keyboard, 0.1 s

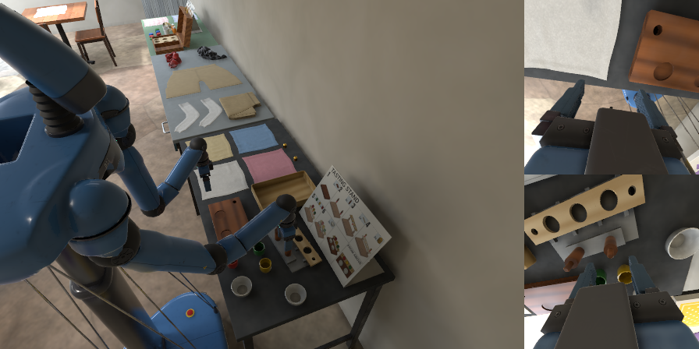R 57 1068 749, -1 100 0, 31 0 -95, 61. L -308 1060 1097, 0 100 0, 31 0 -95, 94. Base. Camera 2015, -2 68 73, 100 3 0

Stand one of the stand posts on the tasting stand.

R> d5 r1 w1
